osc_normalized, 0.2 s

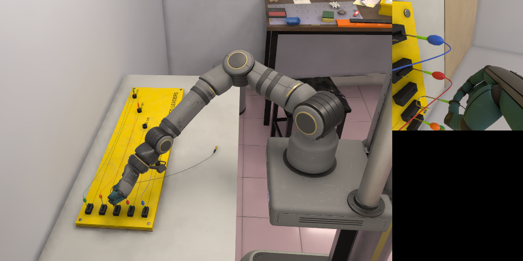R 624 134 97, 76 2 -65, 0 100 3, 0, tips 15 29 91, 16 46 92, 6 38 53. Base. Camera 270 851 935, 10 -77 -63, -99 -10 -4

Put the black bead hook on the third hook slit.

[-0.006, 0.007, -0.003, -0.002, 0.019, 0.014, 0.99, 0.000, 0.000, 0.000, 0.000, 0.000, 0.000, 0.000, 0.000, 0.000, 0.000, 0.000, 0.000]
